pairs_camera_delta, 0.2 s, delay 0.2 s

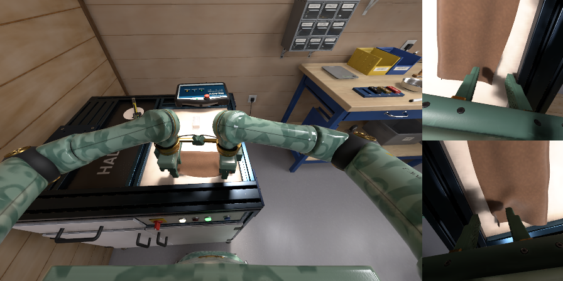R 47 103 503, -1 66 75, 3 -75 66, 45. L -123 99 507, 1 66 75, -2 75 -66, 45. Base. Head 0 49. Camera 1387, 0 -66 -75

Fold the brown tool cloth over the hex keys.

R: position x=-12 y=-27 z=+21 rotation rx=+0.1 ry=-1.0 rz=+0.9 grip=+14 | L: position x=+5 y=-26 z=+20 rotation rx=+0.2 ry=+1.0 rz=-0.9 grip=+12 | base forward=+0 left=+0 turn_left=+0.0 | head pan=+0.1 tilt=+0.0
